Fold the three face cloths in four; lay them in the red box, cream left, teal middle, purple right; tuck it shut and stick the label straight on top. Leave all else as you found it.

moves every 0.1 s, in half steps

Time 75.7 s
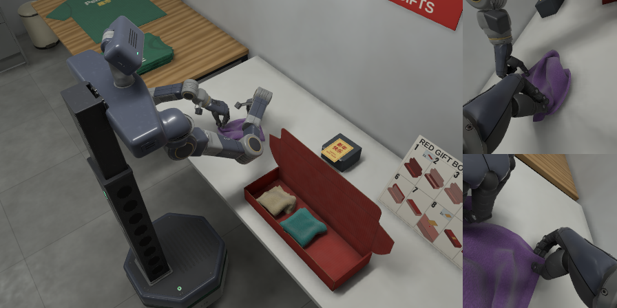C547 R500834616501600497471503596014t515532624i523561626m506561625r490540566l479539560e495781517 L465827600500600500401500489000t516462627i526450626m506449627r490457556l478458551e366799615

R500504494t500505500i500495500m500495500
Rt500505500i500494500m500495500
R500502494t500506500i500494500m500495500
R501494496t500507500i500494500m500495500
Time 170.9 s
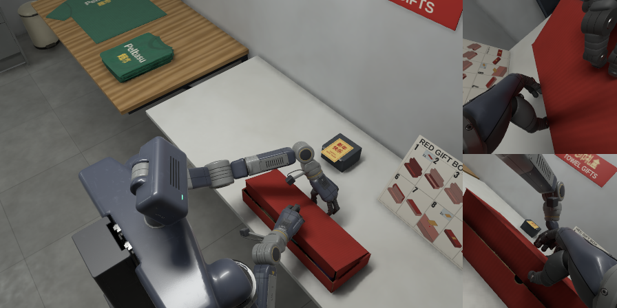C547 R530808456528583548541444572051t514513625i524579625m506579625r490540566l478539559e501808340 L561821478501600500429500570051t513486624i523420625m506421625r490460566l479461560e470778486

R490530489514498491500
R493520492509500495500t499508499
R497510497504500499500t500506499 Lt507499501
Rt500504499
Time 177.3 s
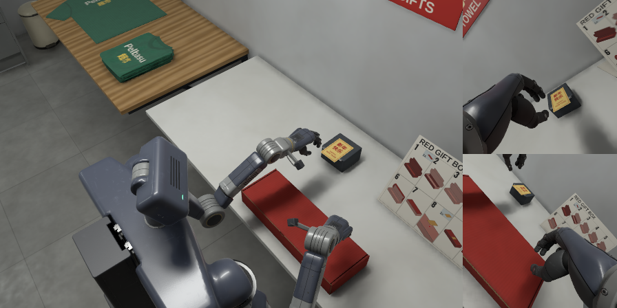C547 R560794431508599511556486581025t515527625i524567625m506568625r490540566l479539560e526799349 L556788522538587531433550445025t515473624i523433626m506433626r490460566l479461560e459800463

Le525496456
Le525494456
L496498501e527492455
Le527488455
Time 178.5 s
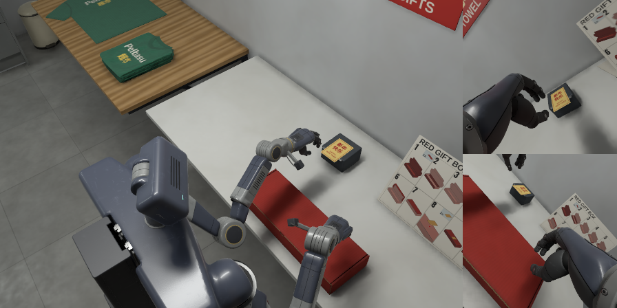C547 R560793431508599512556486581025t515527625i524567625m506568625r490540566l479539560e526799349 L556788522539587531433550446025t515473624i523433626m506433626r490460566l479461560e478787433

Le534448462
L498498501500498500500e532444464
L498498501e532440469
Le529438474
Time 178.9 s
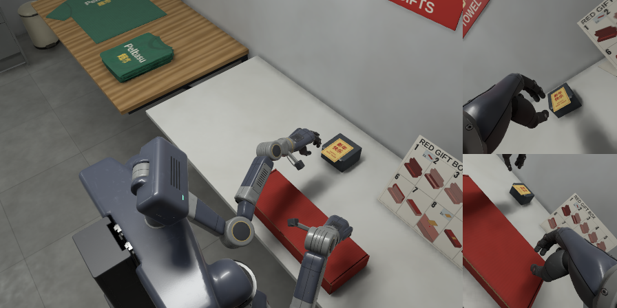C547 R561794431508599512556486581025t515527625i524567625m506568625r490540566l479539560e526799349 L556788522539587532433550445025t515473624i523433626m506433626r490460566l479461560e485775425

L496498499e520454483
L496498499e509480495
hold
hold
hold
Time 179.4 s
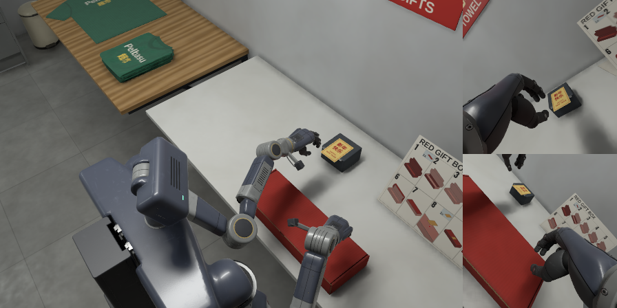C547 R560794431508599512556486581025t515527625i524567625m506568625r490540566l479539560e526799349 L556788522539587532433550445025t515473624i523433626m506433626r490460566l479461560e488769423

Le496512508
Le485538518
Le475556527
Le471558533
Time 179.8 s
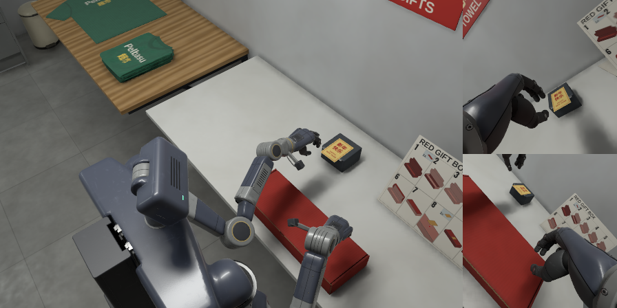C547 R561793431508599512556486581025t515527625i524567625m506568625r490540566l479539560e526799349 L556788522538587532433550445025t515473624i523433626m506433626r490460566l479461560e484776426

L498498501e470556537
Le471552539
Le469546542
Le469540542
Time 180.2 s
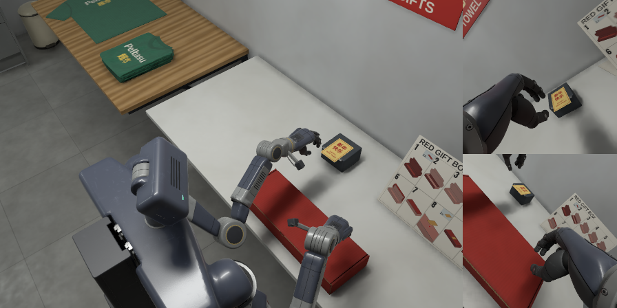C547 R561794431508599512556486581025t515527625i524567625m506568625r490540566l479539560e526799349 L556788522538587532433550445025t515473624i523433626m506433626r490460566l479461560e478788434

Le470536544
Le471532545
Le471528545
Le471524545
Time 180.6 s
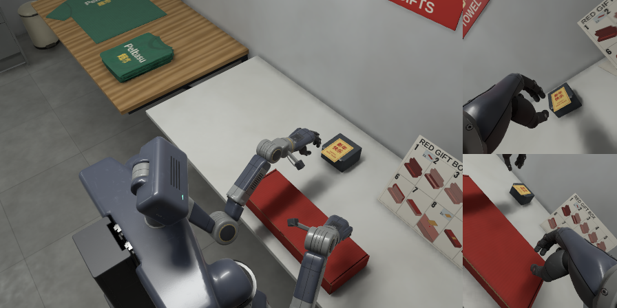C547 R560794431508599512556486581025t515527625i524567625m506568625r490540566l479539560e526799349 L555788522538587532433550445025t515473624i523433626m506433626r490460566l479461560e471795444

L497498499e473520545
L497498499e476514537
Le488506521
hold
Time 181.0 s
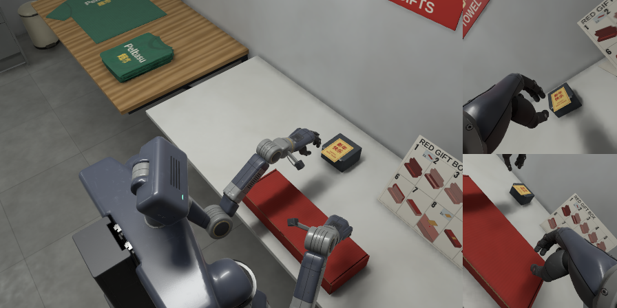C547 R560793431508599512556486581025t515527625i524567625m506568625r490540566l479539560e526799349 L555788522538587532433550445025t515473624i523433626m506433626r490460566l479461560e466798451

hold
hold
L500498500
L502494499501500497500
L506486498e499498511
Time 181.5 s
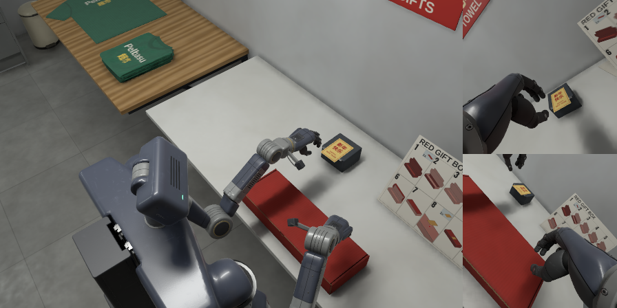C547 R560794431508599512556486581025t515527625i524567625m506568625r490540566l479539560e526799349 L556788522539586532433550445025t515473624i523433626m506433626r490460566l479461560e466798451

L510480499503500495500e498498520
L515476499504500492500e499498521
L516474499503500491500e499496523
L520470498503498491500e499494530
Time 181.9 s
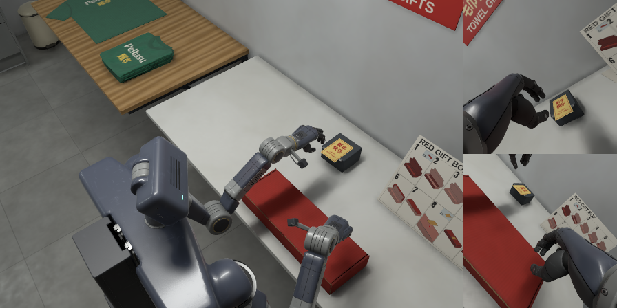C547 R560794431508599512556486581025t515527625i524567625m506568625r490540566l479539560e526799349 L560783522543584534436555446025t515473624i523433626m506433626r490460566l479461560e466798456

L522470495503498491500e497494535
L523470494505500490500e495494537
L523474494505500490500e492492540
L522480495505500490500e489492544
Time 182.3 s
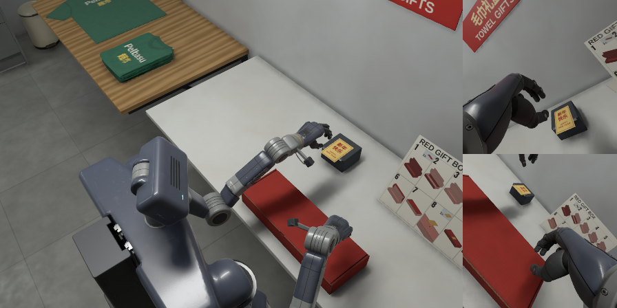C547 R560794431508599512556486581025t515527625i524567625m506568625r490540566l479539560e526799349 L566776521548579537441561447025t515473624i523433626m506433626r490460566l479461560e465796464

L522484495505502490500e488492546
L519494494506502492500e484490547
L515504495504502492500e480488549
L512514498503502495500e480488549
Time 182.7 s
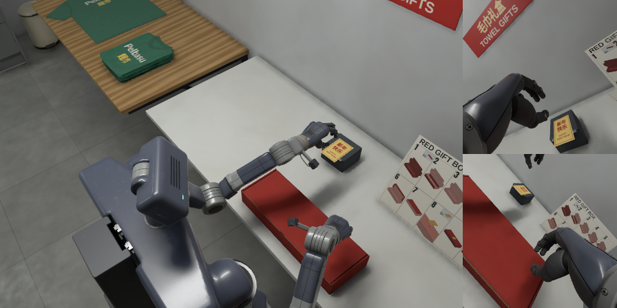C547 R560793431508599512556486581025t515527625i524567625m506568625r490540566l479539560e526799349 L570775520554574540444567450025t515473624i523433626m506433626r490460566l479461560e461794474

L509522501503502497500e478486547
L506532504504502499500e475486546
L500542506e474486542
L495548510e473486540
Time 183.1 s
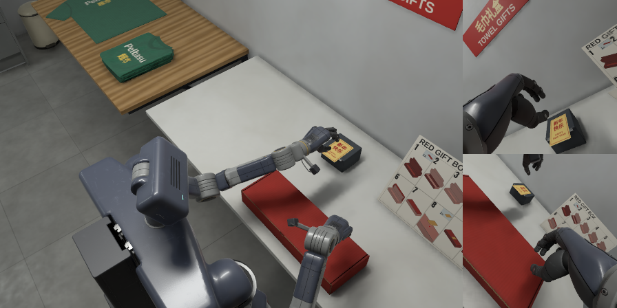C547 R560794431508599512556486581025t515527625i524567625m506568625r490540566l479539560e526799349 L572782521555573541445569453025t515473624i523433626m506433626r490460566l479461560e455792484

L489550512501500502500e472486537
L483554514499500504500e473486534
L482552516499500504500e474486530
L480550517499500504500e477488526
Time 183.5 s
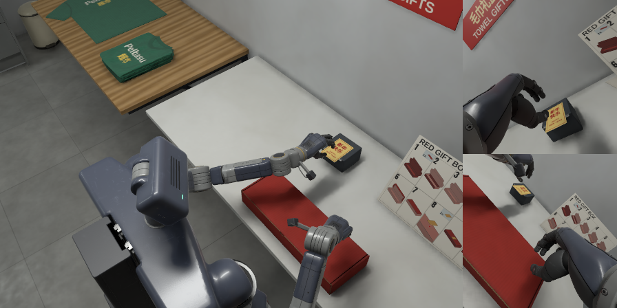C547 R560793431508599512556486581025t515527625i524567625m506568625r490540566l479539560e526799349 L569794525553574542443567452025t515473624i523433626m506433626r490460566l479461560e449789492

L480548515499500504500e480490521
L479540513497500505500e482490516
L482532510e487492513
L486524509499500503500e491494511
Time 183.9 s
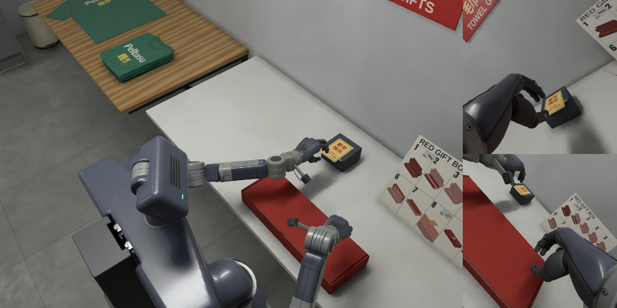C547 R560793431508599512556486581025t515527625i524567625m506568625r490540566l479539560e526799349 L565804528551576541441565452025t515473624i523433626m506433626r490460566l479461560e444787495

L491514505e496496508
hold
hold
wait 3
L497496499
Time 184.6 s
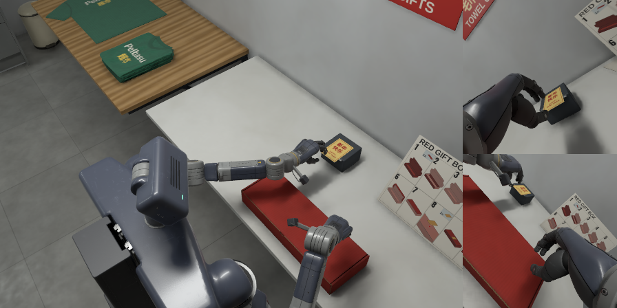C547 R560793431508599511556486581025t515527625i524567625m506568625r490540566l479539560e526799349 L564806529550576541441564452025t515473624i523433626m506433626r490460566l479461560e443787496

hold
hold
L507520508503498497500
L516540518508498493500
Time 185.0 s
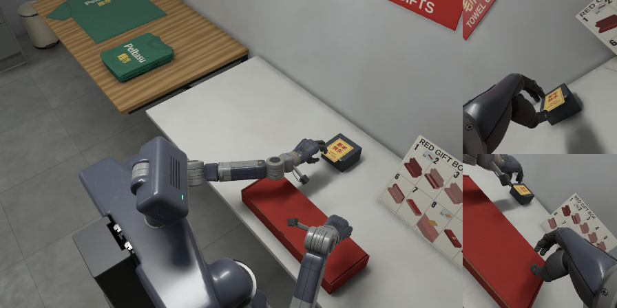C547 R560793431508599512556486581025t515527625i524567625m506568625r490540566l479539560e526799349 L565807530551576542442566452025t515473624i523433626m506433626r490460566l479461560e444787495

L521548520508500491500
L522542522508500491500
L524528522
L524516522503500497500
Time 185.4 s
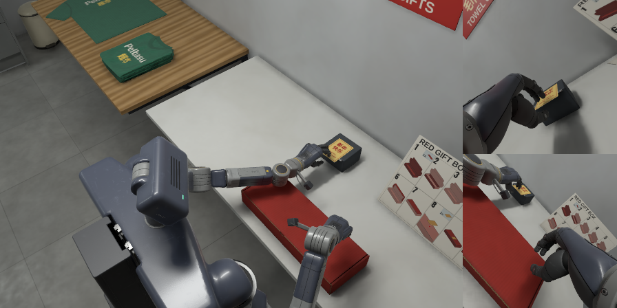C547 R560794431508599511556486581025t515527625i524567625m506568625r490540566l479539560e526799349 L571816535554571545445571455025t515473624i523433626m506433626r490460566l479461560e450789491

L525504524
L521500518
L512496511
hold
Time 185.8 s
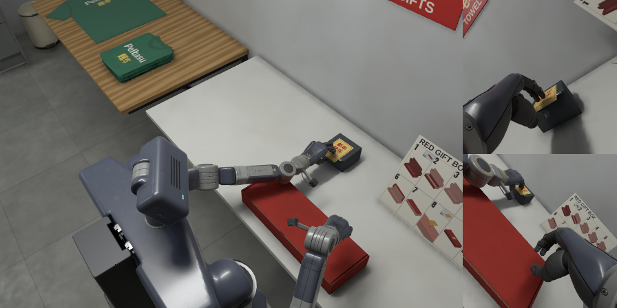C547 R560794431508599511556486581025t515527625i524567625m506568625r490540566l479539560e526799349 L576817539555570546446572456025t515473624i523433626m506433626r490460566l479461560e457785490

hold
hold
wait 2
Lt500494500i500506500m500506500
hold
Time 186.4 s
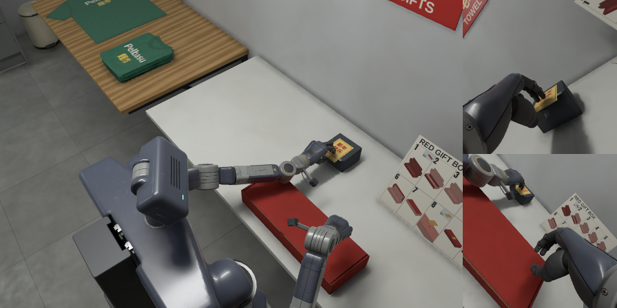C547 R560794431508599512556486581025t515527625i524567625m506568625r490540566l479539560e526799349 L576817539555570546446572456020t515471624i523436626m506436626r490460566l479461560e457785490

Li500506500m500506500
Lt500496500i500507500m500506500
Lt500496500i500506500m500506500
Lt500496500i500507499m500506499
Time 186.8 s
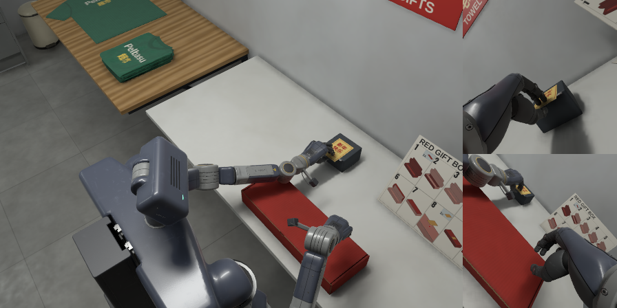C547 R560794431508599511556486581025t515527625i524567625m506568625r490540566l479539560e526799349 L576817539555570546446572456007t515465624i524443626m506443626r490460566l479461560e457785490

Lt500496500i500507499m500506499
Lt500495500i500502500m500501500
Lt500498499m500501499
Lt501491497i499504498m500504498r500500499l500500499
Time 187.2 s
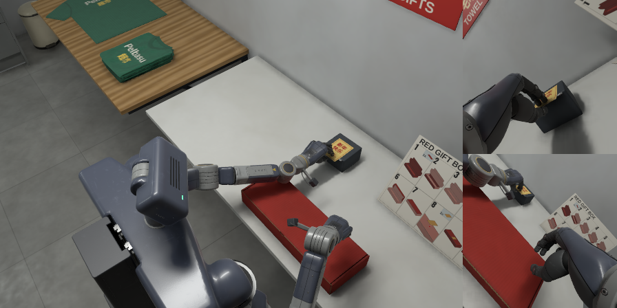C547 R560793431508599512556486581025t515527625i524567625m506568625r490540566l479539560e526799349 L575817539555570546446572456005t515464625i524445626m506444626r490460566l479461560e457785490

Lr500500497l500500498
Ll501500497
Lt501494498r500500497
Lt501494498i499505498r500499498l501499498
Lt501493498m500506497r500499498l500499498
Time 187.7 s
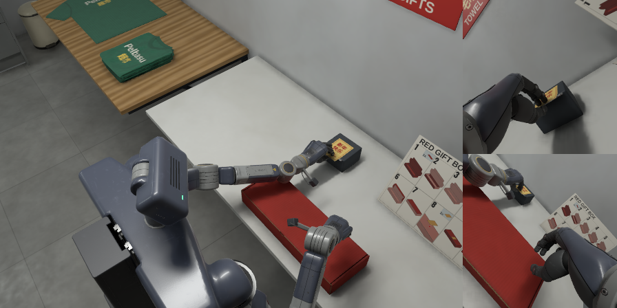C547 R560793431508599512556486581025t515527625i524567625m506568625r490540566l479539560e526799349 L576817539555569546446572456002t515462624i524446625m506444626r490460562l479460556e457785490

Lt501492498i498506498r500499498
Lt501491497m499507497r500499497l500499498
Lt501490497i498507498
L497496497t501489496i499507497m499508496r500499498l500499498e499494504
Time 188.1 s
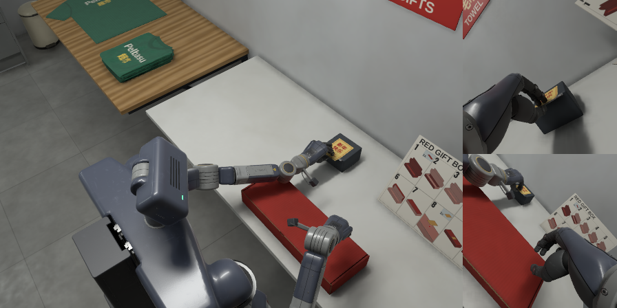C547 R560793431508599512556486581025t515527625i524567625m506568625r490540566l479539560e526799349 L576816539555569546446572456001t515461624i523446626m506445625r490458560l479459554e457785490

L492486494t502489496i499508497r500499498
R506500506497488499500 L486472490t502489496i498509496m500508496l500500498
R522502516494468500500 L480456483t501489496i497510496m499508496r499499498l500500498
R535502524492456502500 L480446483t501489496r499499498
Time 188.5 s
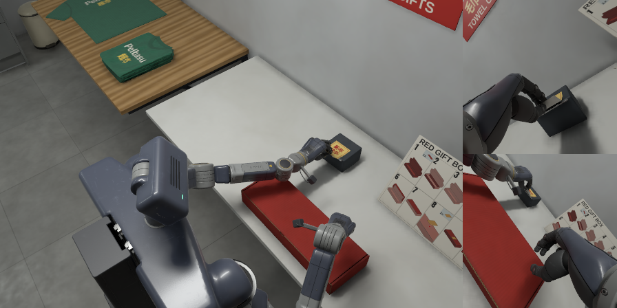C547 R564794434506599509543489590025t515527625i524567625m506568625r490540566l479539560e529797349 L573809537555570546446572456000t515459623i523448625m506448624r490457557l478459552e453786492

R540502527492452502500 L479442482i498508497m499506497l500499499
R540504527492452502500 L474436477e471496520
R538504527492452502500 L463428472i499507497r500500499e468492523
R538502527492452501500 L450426462497498503500e461492523
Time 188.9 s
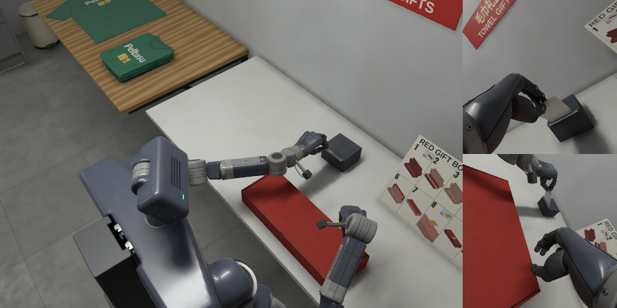C547 R573795440501600503507496600025t515527625i524567625m506568625r490540566l479539560e541787353 L566795531555570546446571455000t515459623i523449625m506448624r490457556l478458551e446786496

R538502527492452501500 L431430449492498509500e457494523
R528500520494464502500 L419448432491500511500e452502514
R511498509498484501500 L418472417492502509500e454516496
L428488404496502506500e466530480
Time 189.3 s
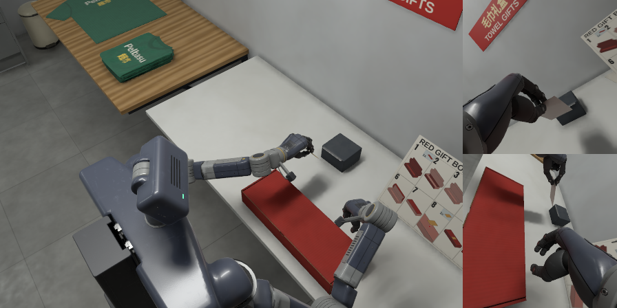C547 R578795444499600500485500599025t515527625i524567625m506568625r490540566l479539560e548777360 L549786515550576541441565452000t515459623i523449625m506448624r490457556l478458551e435787498

R499500496501500497500 L444496392e484536470
L460502385500500500500e501534464
L475506380502502499500e515530463
L487508378503502497500e530524463
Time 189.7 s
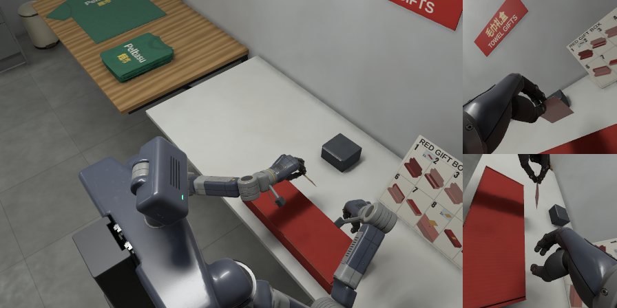C547 R578796443500600500485500599025t515527625i524567625m506568625r490540566l479539560e548778360 L541787489551576541441565453000t515459623i523449625m506448624r490457556l478458551e433795491

L500512378504502494500e542520461
L508514377504504494500e550514460
L515518379504506494500e556508460
L514512407504504492500e547504470
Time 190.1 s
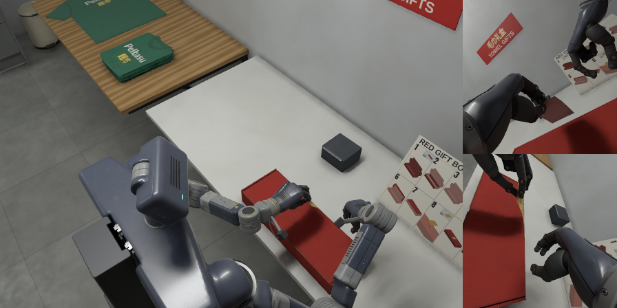C547 R578796443500600500485500599025t515527625i524567625m506568625r490540566l479539560e548778360 L544790463555572542442570457000t515459623i523449625m506448624r490457556l478458551e444798482

L505506456
hold
hold
L497498503500502500500
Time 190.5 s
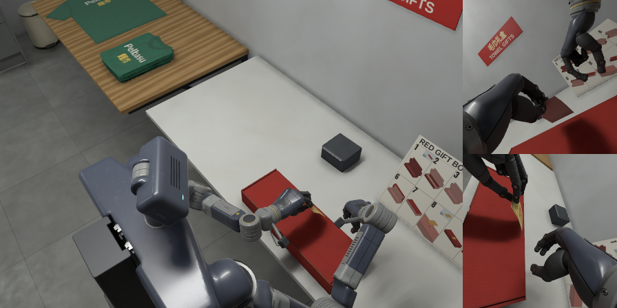C547 R578796443500600500485500599025t515527625i524567625m506568625r490540566l479539560e548778360 L544790460556571542443571458000t515459623i523449625m506448624r490457556l478458551e447799480

L498498501
L497506499500500500500
L494518496498496501500t500489496i498507497m500505498
L492524496497496499500
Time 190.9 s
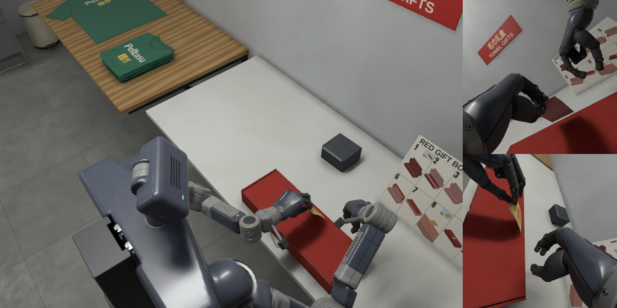C547 R578796443500600500485500599025t515527625i524567625m506568625r490540566l479539560e548778360 L544793460556571542444570457000t515459623i523449625m506448624r490457556l478458551e446799479

L492524496499498498500
L493524498
L493522498
L490518495
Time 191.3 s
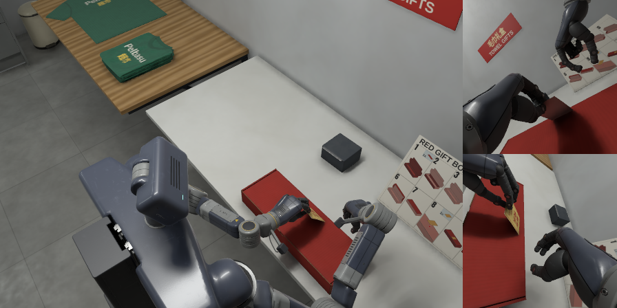C547 R578796443500600500485500599025t515527625i524567625m506568625r490540566l479539560e548778360 L543798459556571543444570456000t514459623i523449625m506448624r490457556l478458551e443801477

L484516490
L480520485
L478524484e485506494
L479528486e486506496
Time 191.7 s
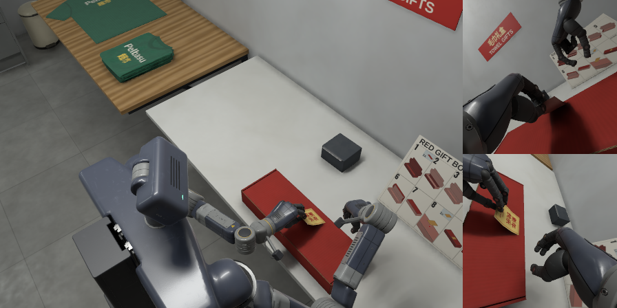C547 R578796443500600500485500599025t515527625i524567625m506568625r490540566l479539560e548778360 L539803456556571543444571456000t514459623i523449625m506448624r490457556l478458551e439803476

L481530487
L482530491
L484530490
L486528490
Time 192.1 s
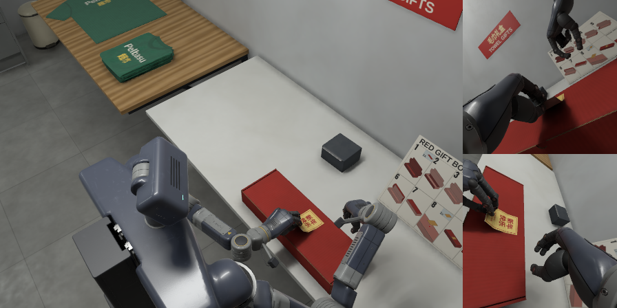C547 R578796443500600500485500599025t515527625i524567625m506568625r490540566l479539560e548778360 L535810454556571543444571456000t514459623i523449625m506448624r490457556l478458551e435805474

L487526492
L490520495
L495508497
hold
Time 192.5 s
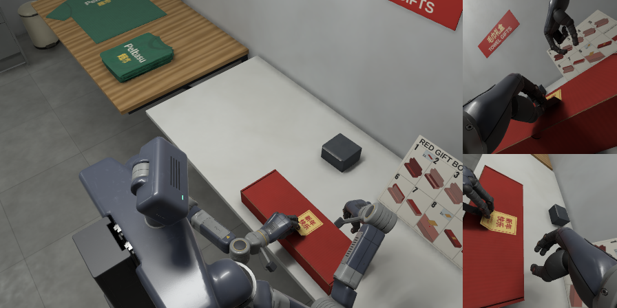C547 R578796443500600500485500599025t515527625i524567625m506568625r490540566l479539560e548778360 L534813453556571543444571456000t514459623i523449625m506448624r490457556l478458551e434805474

hold
hold
L498500501
L499502503
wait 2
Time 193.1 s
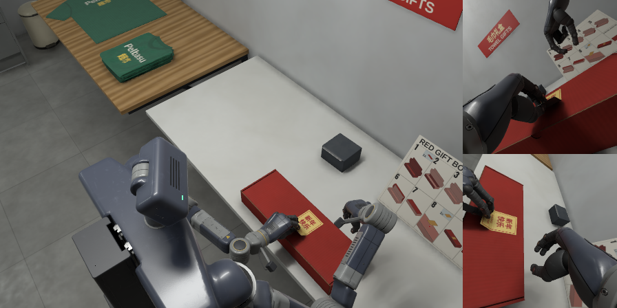C547 R578796443500600500485500599025t515527625i524567625m506568625r490540566l479539560e548778360 L534814453556571543444571456000t514459623i523449625m506448624r490457556l478458551e433805474

hold
hold
R464512526500490500500
R429526553503480501500 L498500501
R416534563503476501500e485518532
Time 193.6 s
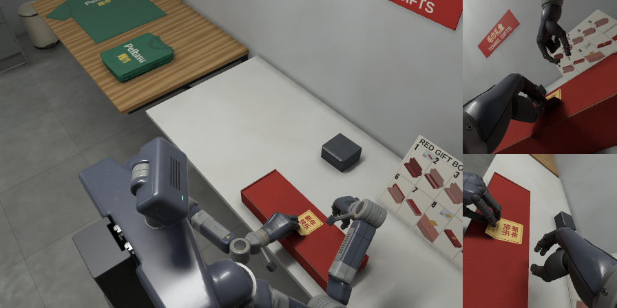C547 R569800451499600501476499597025t515527625i524567625m506568625r490540566l479539560e546780363 L534814453556571543444571456000t514459623i523449625m506448624r490457556l478458551e433805474

R419538562503478501500e485514530
R426546556503482501500e480518530
R432552550502486499500e479522526
R451548535
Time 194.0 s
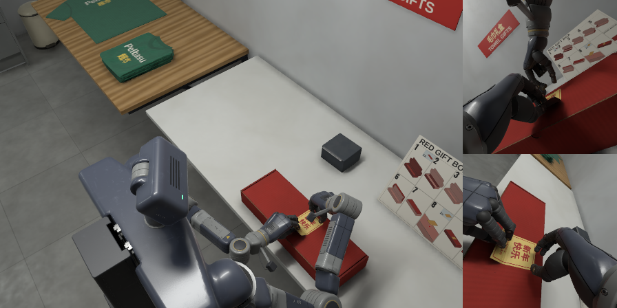C547 R553810463499600502463498593026t515527625i524567625m506568625r490540566l479539560e543784369 L534814453556571543444571456000t514459623i523449625m506448624r490457556l478458551e433805474

R470540518
R485532507
R494522502
R498510501
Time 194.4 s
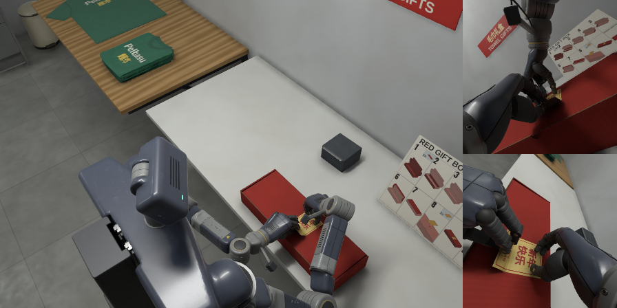C547 R551816464499600503464497593026t516527625i524567625m506568625r490540566l479539560e540787370 L534814453556571543444571456000t514460623i523449625m506448624r490457556l478458551e433805474

R499508498
Rt499500500
hold
Lt501491497i499506498m500504498
Rt499499500 Lt500497499i500502499m500501499
Lt500501500i500499500m500499500
Lt500502500i500497500m500498500
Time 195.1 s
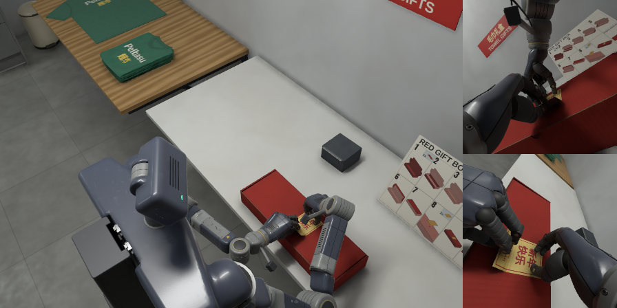C547 R551816464499600502464498593026t516526624i524567625m506568625r490540566l479539560e540787370 L534814453556571543444571456000t514461623i523448625m506447624r490457556l478458551e433805474

Lt500503500i500496500m500496500
Rt498499500 Lt500504500i500495500m500495500
Lt500510501i500490501m500491501r500502503l501502503
Lt501511501m500492501r501503504l500501503
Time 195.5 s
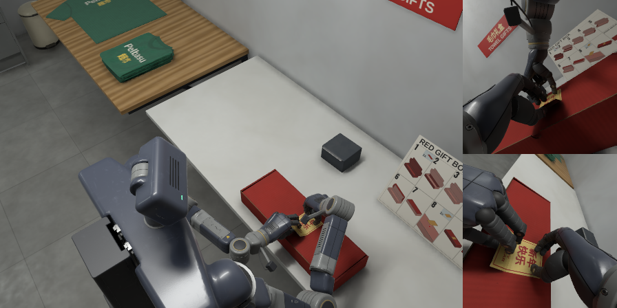C547 R551816464499600502464498593026t515526624i524567625m506568625r490540566l479539560e540787370 L534814453556571543444571456012t514468624i523440625m506440625r490458558l478459552e433805474

Lt501511501r500501505l500501504
Lt501508500i500497500r500501503l500501502
Rt498499501 Lm500499500r500500502l501502504
Lt501505500r500500502
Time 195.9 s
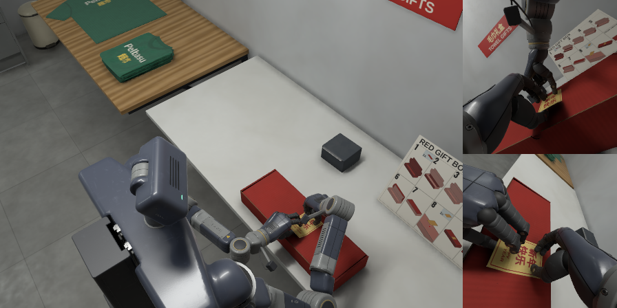C547 R551816464499600502464498593026t515526624i524567625m506568625r490540566l479539560e540787370 L534814453556571543444571456022t515473624i523436625m506436625r490460562l478461557e433805474

Lr500500502l501501503
Lr500500502
L497500497r500500502l500500502
L491500490t501503501r500500502
L482498485r500500502
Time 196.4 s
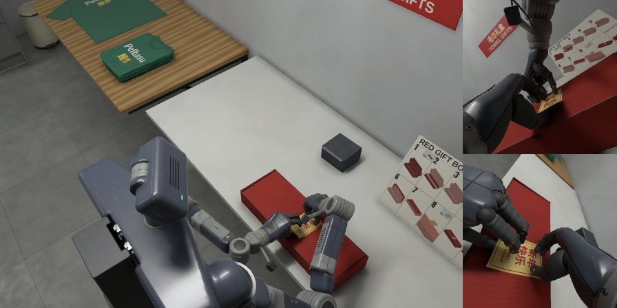C547 R551816464499600502464498593026t516526625i524567625m506568625r490540566l479539560e540787370 L534814453556571543444571456022t516473624i523436625m506436625r490460565l478461559e433805474

L477498480498500501500t500503501
Rt496500500 L474498483499500503500t500502501
L463498483495504510500
Rt496499500 L450498483489508518500t499500501
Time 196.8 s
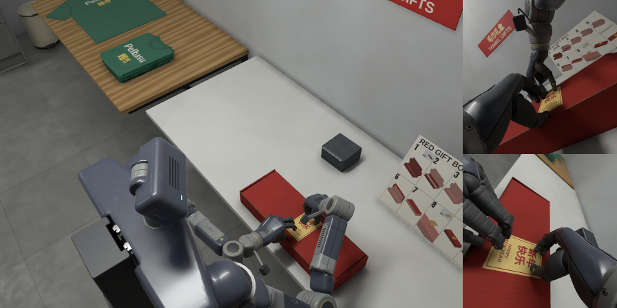C547 R551816464499600502464498593026t516527625i524567625m506568625r490540566l479539560e540787370 L527813449554573541441568456023t516474625i523436625m506436625r490460566l478461560e431806474

L445498486485512524500t499500500
L443500493483514526500t499499500
L447506507487510519500t500496499
L454516519493504511500
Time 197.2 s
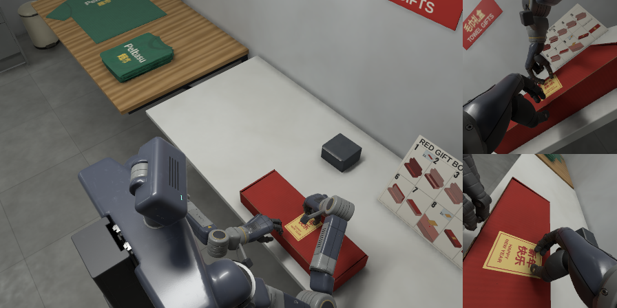C547 R550816464499600502464498593026t515526625i524567625m506568625r490540566l479539560e540787370 L515814447544585528427552455022t515473625i523436625m506436625r490460566l478461560e426802482

L466534526
L480546523499500503500
L494546515
L504538505
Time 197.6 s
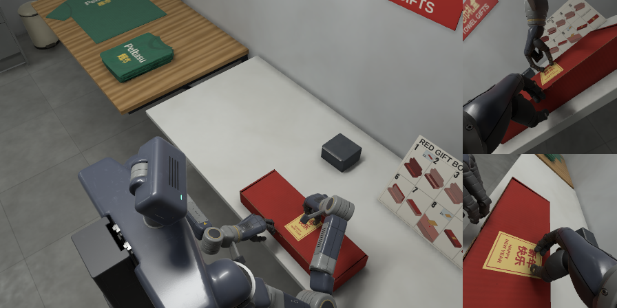C547 R550816464499600502464498593026t515526625i524567625m506568625r490540566l479539560e540787370 L510823452542587526426550455020t515471624i523436625m506436625r490460566l478461560e422796490

L503522501
hold
Lm500498501
hold
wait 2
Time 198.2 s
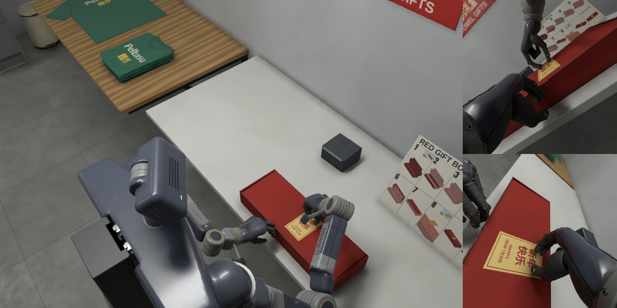C547 R550816464499600502464498593026t515526624i524567625m506568625r490540566l479539560e540787370 L510826452542587526426550455020t516471624i523436625m506437625r490460566l478461560e422796490

R485508486
R468508475 Lm500497500
R460508469 L500500500
R458508468t504497500 Lm500496501
